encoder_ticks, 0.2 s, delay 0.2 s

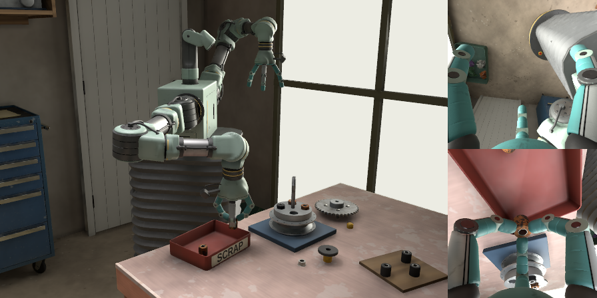R joints 96 102 -102 123 -119 101 75, 263 -481 81, -1 11 -99, -9 99 11, 20, tips 0 -18 131, 16 9 131, -15 8 131. L joints -8 136 44 120 -71 107 -72, 290 248 398, 0 0 -100, 0 -100 0, 142, tips 0 82 147, 71 -41 147, -71 -41 147. Torso joints 315. Base. Camera 441 -1701 636, -16 95 -26, 99 17 0
3144,3209,891,3449,691,3200,2896,20,0,-18,131,16,9,131,-15,8,131,1953,3592,2554,3417,1245,3266,1226,142,0,82,147,71,-41,147,-71,-41,147,315,0,0,2048

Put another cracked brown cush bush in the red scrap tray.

3140,3253,863,3459,672,3179,2873,5,0,2,113,-10,-7,105,10,-6,107,1951,3592,2553,3416,1244,3265,1225,142,0,82,147,71,-41,147,-71,-41,147,315,0,0,2048
